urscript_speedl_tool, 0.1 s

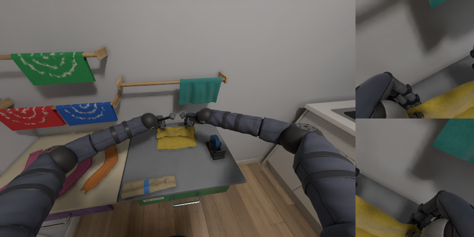R 54 506 545, -24 97 8, -14 -11 98, 1, tips 16 40 123, 21 57 126, 4 56 125, -12 57 120, -27 52 109. L -85 506 525, 21 97 14, 14 12 -98, 1, tips 16 -40 123, 22 -57 126, 4 -56 124, -12 -57 121, -28 -54 109. Base. Head 0 39. Camera 1408, 0 63 78, 100 0 0

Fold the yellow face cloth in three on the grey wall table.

speedl(in_tool([-0.003, -0.011, 0.033, -0.44, -0.01, -0.10]), a=5) # right
rq_move(255) # right
set_thumb([0.000, 0.000, 0.000]) # right
set_index([0.000, 0.000, 0.000]) # right
set_middle([0.000, 0.000, 0.000]) # right
set_ring([0.000, 0.000, 0.000]) # right
set_little([0.000, 0.000, 0.000]) # right
speedl(in_tool([-0.008, 0.014, 0.033, 0.45, -0.02, 0.11]), a=5) # left
rq_move(255) # left
set_thumb([0.000, 0.000, 0.000]) # left
set_index([0.000, 0.000, 0.000]) # left
set_middle([0.000, 0.000, 0.000]) # left
set_ring([0.000, 0.000, 0.000]) # left
set_little([0.000, 0.000, 0.000]) # left
set_base([0.000, 0.000, 0.00])
set_head([0.00, 0.00])
